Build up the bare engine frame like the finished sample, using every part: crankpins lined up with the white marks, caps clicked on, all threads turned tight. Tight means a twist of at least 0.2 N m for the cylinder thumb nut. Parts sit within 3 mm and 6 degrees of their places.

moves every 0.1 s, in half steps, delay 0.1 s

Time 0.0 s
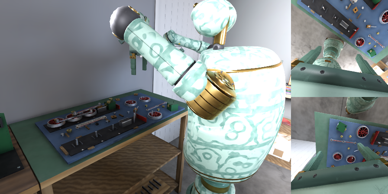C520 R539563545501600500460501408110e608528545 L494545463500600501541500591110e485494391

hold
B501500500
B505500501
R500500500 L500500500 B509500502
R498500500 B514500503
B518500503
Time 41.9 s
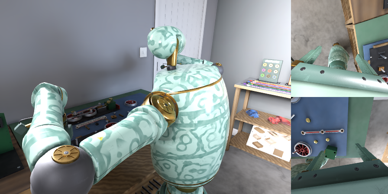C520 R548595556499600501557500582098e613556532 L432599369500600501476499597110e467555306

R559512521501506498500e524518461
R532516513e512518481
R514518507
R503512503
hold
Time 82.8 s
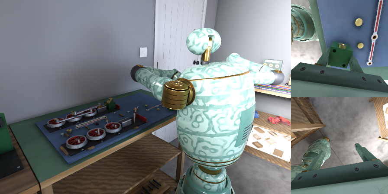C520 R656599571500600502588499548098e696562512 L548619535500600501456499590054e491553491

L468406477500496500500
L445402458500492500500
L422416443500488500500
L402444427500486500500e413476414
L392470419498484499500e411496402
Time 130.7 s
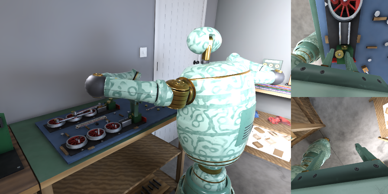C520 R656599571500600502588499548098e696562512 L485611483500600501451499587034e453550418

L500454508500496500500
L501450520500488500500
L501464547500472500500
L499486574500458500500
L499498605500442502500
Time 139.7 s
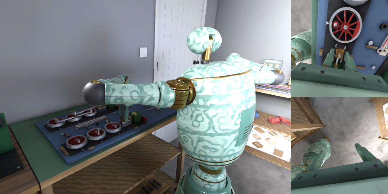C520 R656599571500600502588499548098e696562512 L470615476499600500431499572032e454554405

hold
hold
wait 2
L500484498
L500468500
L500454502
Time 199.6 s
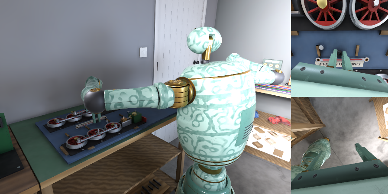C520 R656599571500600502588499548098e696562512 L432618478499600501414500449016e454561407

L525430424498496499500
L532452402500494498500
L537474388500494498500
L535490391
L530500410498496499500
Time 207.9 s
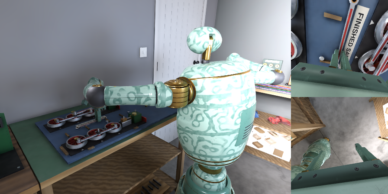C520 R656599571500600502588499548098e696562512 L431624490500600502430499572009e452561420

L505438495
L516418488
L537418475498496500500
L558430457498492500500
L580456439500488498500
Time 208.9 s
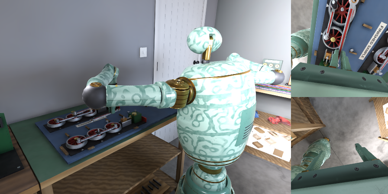C520 R656599571500600502588499548098e696562512 L457602471499600501422498563009e457554397

L522518482
L509518494
L502510500
hold
hold
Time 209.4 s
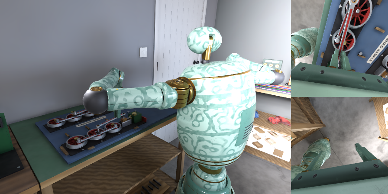C520 R656599571500600502588499548098e696562512 L463606466500600501421499561009e458556393

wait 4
L500502500
L500504500498500500500
L500506500
L500506498
L500508498
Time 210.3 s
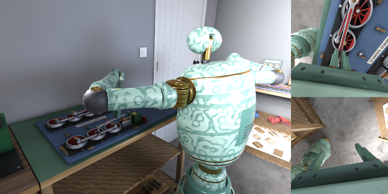C520 R656599571500600502588499548098e696562512 L463607466500600500421499561009e458556393

L502508500
L502510500
L500510500
L500510498
L500510500
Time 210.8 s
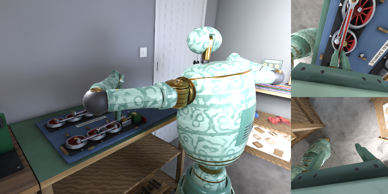C520 R656599571500600502588499548098e696562512 L463610466500600500421499561009e458557393

L500510500
L502510500
L501508498
hold
hold
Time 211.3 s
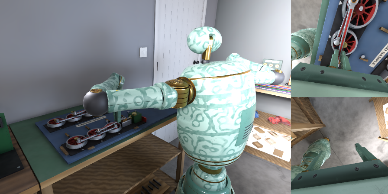C520 R656599571500600502588499548098e696562512 L463612466499600501421499561009e458558393

hold
L500504500500500500511
L500502500
hold
hold
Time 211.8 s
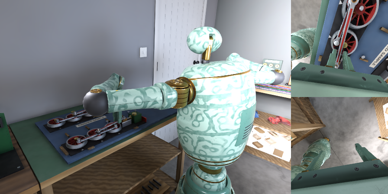C520 R656599571500600502588499548098e696562512 L463613466499600501421499561020e458558393

hold
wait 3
L501486498
L500470500500500500510
L495458505
L487458513500504500500
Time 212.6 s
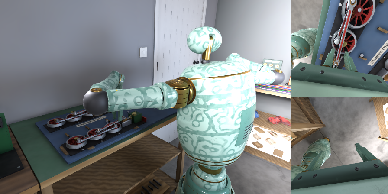C520 R656599571500600502588499548098e696562512 L463609466499600501421499561030e458557393

L468474530500508500500
L448492550500512500500
L435514563500516500500e482492562
L432530566500518502500
L443544555500516502500
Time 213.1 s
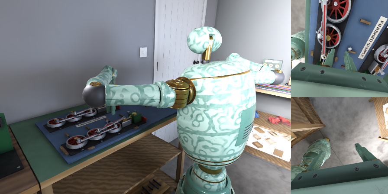C520 R656599571500600502588499548098e696562512 L451606478500600501427499569030e455554403

L461550536500510502500
L480542519
L493528506
L500514500
hold
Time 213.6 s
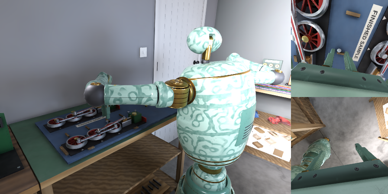C520 R656599571500600502588499548098e696562512 L444616485499600501432499573030e453557412

hold
L500498500500502500500
hold
L500500500500500500500
hold
hold
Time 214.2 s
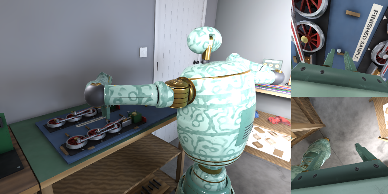C520 R656599571500600502588499548098e696562512 L444616485499600501432499573030e453558412

hold
L502504500500500500496
L502512500
L502524500
L502532501
L500528500
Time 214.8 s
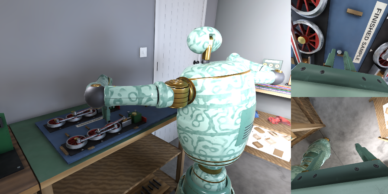C520 R656599571500600502588499548098e696562512 L444620485499600501432499573026e453559412

L501518498
L501508498
hold
L500500500
hold
L500500500500500498474
hold
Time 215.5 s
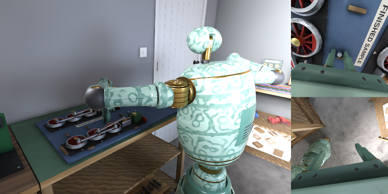C520 R656599571500600502588499548098e696562512 L444623485499600501432499573026e453561413

L498498500
hold
hold
hold
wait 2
L502484500
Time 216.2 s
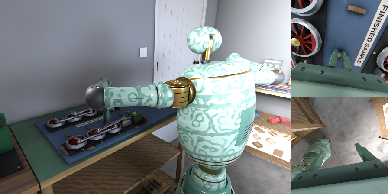C520 R656599571500600502588499548098e696562512 L444623485500600500432500573014e453561413

L501464498
L500436490
L500418475
L500418449500500500500
L499436420
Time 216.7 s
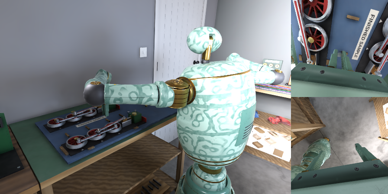C520 R656599571500600502588499548098e696562512 L444609481499600501432499573014e453556410

L498464389500498500500
L497486367
L499498367
L498502381500500498500
L499508412
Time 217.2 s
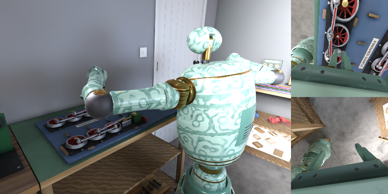C520 R656599571500600502588499548098e696562512 L443602451499600502431498573014e463556383

L499514438
L500518467
L499520488
hold
L500504500500498500500
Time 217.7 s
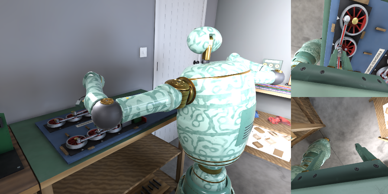C520 R656599571500600502588499548098e696562512 L443606440500600501431499573014e471559372

hold
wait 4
L500500500
L498504499
L498508499
L500510500
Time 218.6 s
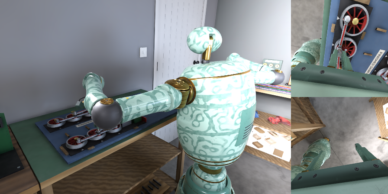C520 R656599571500600502588499548098e696562512 L443607440499600501431499572014e471559372

L500510500499500502500
L500508500
L500508500
L500510500
L500514500
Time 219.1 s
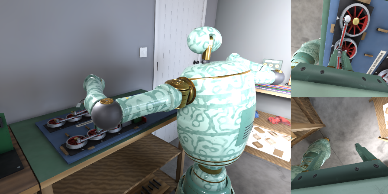C520 R656599571500600502588499548098e696562512 L443609440498600501431498572014e471559372

L500516500
L498520500
L498500500
hold
hold
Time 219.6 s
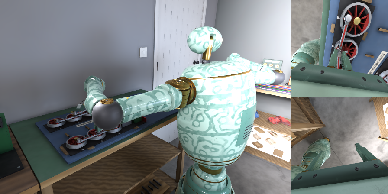C520 R656599571500600502588499548098e696562512 L443610440498600501431498572014e471559372

hold
hold
hold
L500500500
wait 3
L500500500500500500510
L500500500500500500508
hold
hold
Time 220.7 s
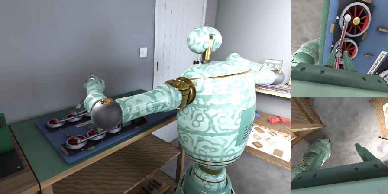C520 R656599571500600502588499548098e696562512 L443610440498600501431498572022e471559372

hold
L500496500
L500492498
L500490498
L500488498
L500488500
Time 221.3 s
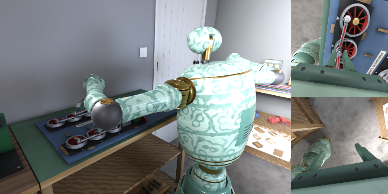C520 R656599571500600502588499548098e696562512 L443609440498600501431498572022e471559372

L500490500
hold
hold
L502500500500500498478
hold
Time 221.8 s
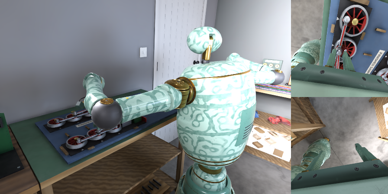C520 R656599571500600502588499548098e696562512 L443607440498600501431498572022e471559372

L500500500
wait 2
L500502500
L500504500
L500508500
L502510500
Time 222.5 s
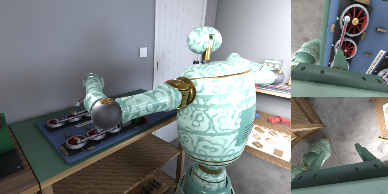C520 R656599571500600502588499548098e696562512 L443608440499600501431499572000e471559373

L502512500
L500516500
L498520500
L498524500
L498502500
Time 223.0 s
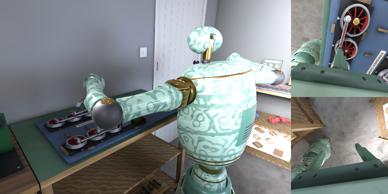C520 R657599571500600502588499548098e696562512 L443608440499600501431499572000e471559372

hold
hold
L500502500
hold
hold
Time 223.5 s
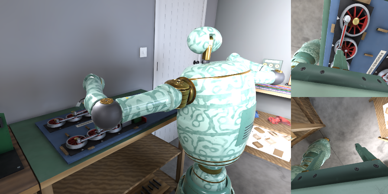C520 R656599571500600502588499548098e696562512 L443608440499600501431499572000e471559373

L498490500
L501476504500500502530
L506466515
L513468530
L521480554500502500500
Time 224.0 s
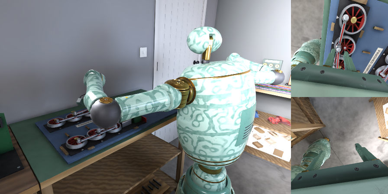C520 R656599571500600502588499548098e696562512 L444603442498600501431498572030e470558373

L529492577
L539498600
L544498615500502500500
L546498623
L546500623502502500500e463484620
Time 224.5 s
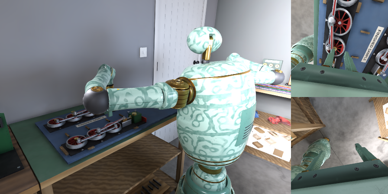C520 R656599571500600502588499548098e696562512 L453602466498600500432499573030e459555391

L549500626502502500500
L549498624
L547504625502502500500
L546512621502502501500
L541530609502502501500
